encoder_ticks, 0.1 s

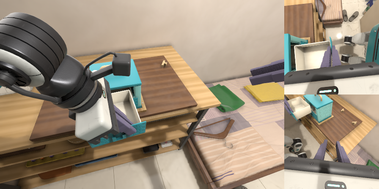R joints 48 100 -33 113 -50 66 -40, 419 -328 265, 40 58 -71, 82 -57 0, 34. L joints 116 39 -98 136 -78 61 24, 307 30 179, 11 -36 -92, -96 -30 0, 5. Torso joints 299. Base. Camera 149 -1 487, 67 -1 -74, -1 -100 0
2592,3184,1677,3334,1482,2799,1588,34,3372,2497,930,3594,1158,2743,2316,5,299,0,0,2048

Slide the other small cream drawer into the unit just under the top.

2592,3184,1678,3334,1483,2800,1588,34,3343,2499,903,3575,1129,2705,2249,0,299,0,0,2048
